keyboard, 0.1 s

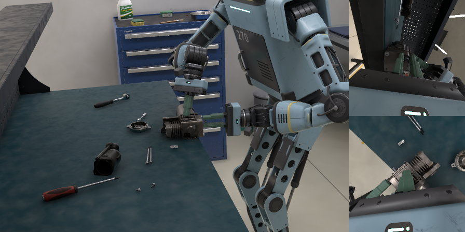R 12 607 1688, -20 90 -38, -90 -2 43, 0. L 79 636 1671, -99 -1 -10, 1 -100 1, 18. Base. Camera 697, -2 34 94, 100 5 0

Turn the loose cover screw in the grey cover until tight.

L> w1 i12 e1 j1
